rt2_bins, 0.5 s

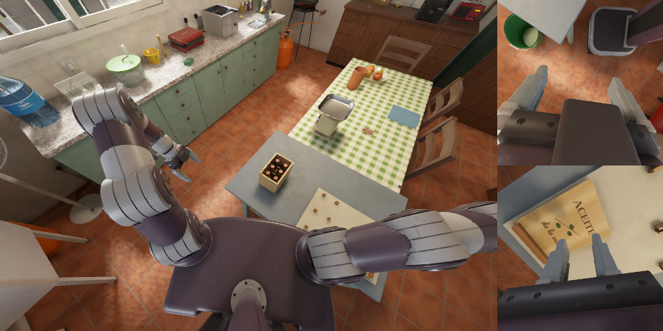R 145 -495 103, 1 0 -100, 73 68 1, 36. L 360 300 307, -5 -40 -92, -99 14 0, 94. Base. Camera 10 7 954, 52 6 -85, 11 -99 0

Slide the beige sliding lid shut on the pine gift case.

0 81 68 106 127 128 176 157 127 128 128 128 128 128 0 128 128 128
